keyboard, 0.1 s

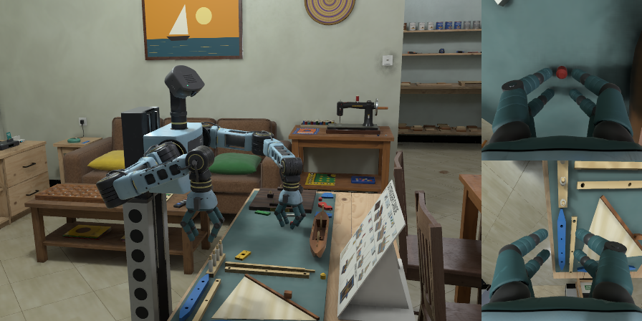R -117 528 1338, 0 100 0, 98 0 -21, 39, tips 19 -27 131, 19 28 131, -19 27 131, -19 -28 131. L 172 663 1781, -3 100 0, 83 2 -56, 27, tips 18 21 131, 19 -21 131, -19 -20 131, -19 20 131. Base. Camera 687, 0 23 97, 100 2 0

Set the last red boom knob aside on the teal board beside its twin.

R> x1 L> d2 r13 w3 q1
